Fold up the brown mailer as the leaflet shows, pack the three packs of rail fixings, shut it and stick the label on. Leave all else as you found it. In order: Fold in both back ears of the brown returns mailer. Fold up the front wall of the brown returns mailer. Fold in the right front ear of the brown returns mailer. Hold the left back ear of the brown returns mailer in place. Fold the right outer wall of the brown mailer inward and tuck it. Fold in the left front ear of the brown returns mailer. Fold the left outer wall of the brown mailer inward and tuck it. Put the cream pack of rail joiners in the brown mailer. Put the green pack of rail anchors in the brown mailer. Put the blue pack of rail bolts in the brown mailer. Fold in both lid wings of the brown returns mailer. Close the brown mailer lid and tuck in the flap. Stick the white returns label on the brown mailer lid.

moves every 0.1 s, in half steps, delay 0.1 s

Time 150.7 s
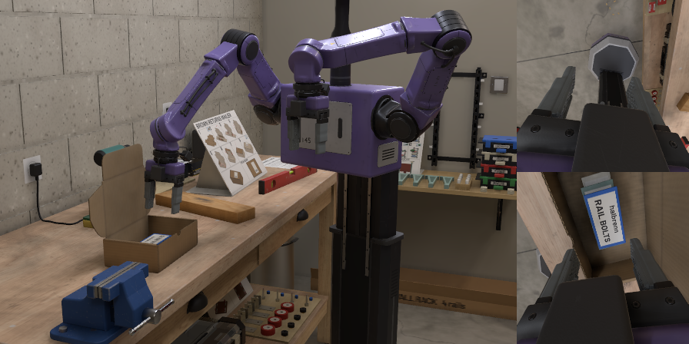C513 R434621672492600497409494540070e485515722 L527576636500600500426500568070e609507642

hold
R507492507
hold
hold
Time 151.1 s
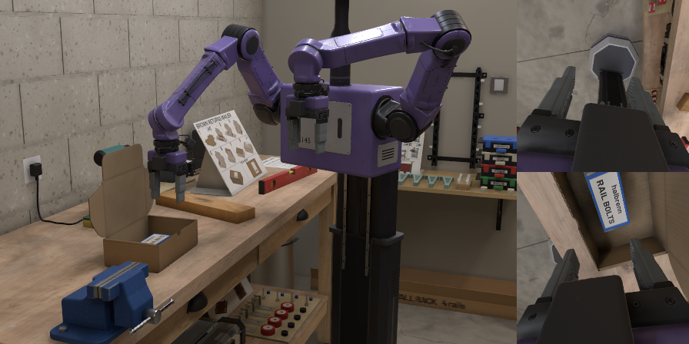C513 R437616675499600500411499546070e485513725 L527576636500600500426500568070e609507642

hold
hold
R506500503501502496500
R523500508504506490500e487496513
R547496518507510482500e475488531
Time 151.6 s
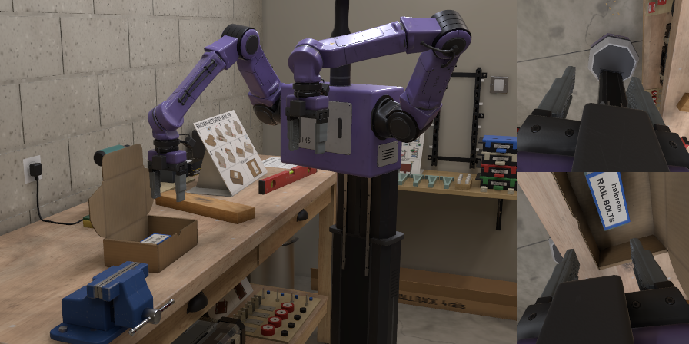C513 R438615675501600501412501547070e485513725 L527576636500600500426500568070e609507642

R572488530511514475500e459480552
R595472538514518469500e446474576
R609452544517518469500e435474596
R613426545518516473500e428476617
